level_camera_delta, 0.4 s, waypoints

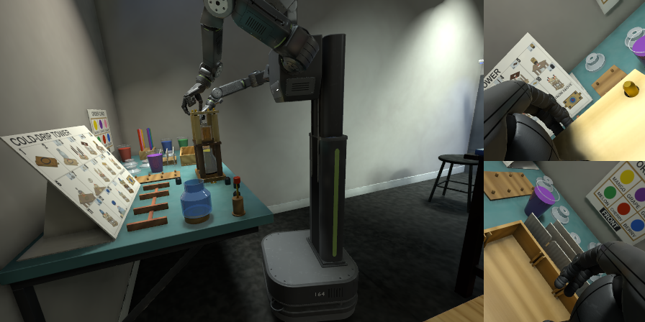R -235 80 1391, 0 100 0, -85 0 -52, 33, tips 13 17 104, 20 62 105, 6 62 105, -8 34 55, -18 33 50. L -205 3 952, 0 100 0, 96 0 28, 31, tips 13 -16 104, 19 -60 105, 5 -60 105, -8 -36 47, -18 -35 42. Base. Camera 1032, -2 24 97, 100 7 0

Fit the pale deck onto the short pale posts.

R500500500500500500501t500500501i500500500m500500500r500500500l500500500 L500504500500500500498t500501500r500501500l500500500 B500500500
